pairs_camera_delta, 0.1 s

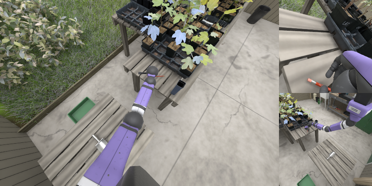R 94 -157 831, 3 41 91, 17 -90 40, 5, tips 17 30 104, 18 64 105, 6 36 87, -9 31 78, -19 32 70. Base. Camera 759, 0 -36 -93

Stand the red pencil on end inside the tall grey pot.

position x=+6 y=+6 z=+18 rotation rx=-0.2 ry=-0.1 rz=-1.2 grip=+1 thumb thumb_x=+0 thumb_y=+0 thumb_z=+0 index index_x=+0 index_y=+0 index_z=+0 middle middle_x=-1 middle_y=+0 middle_z=+0 ring ring_x=+0 ring_y=-1 ring_z=-1 little little_x=+0 little_y=+0 little_z=+1
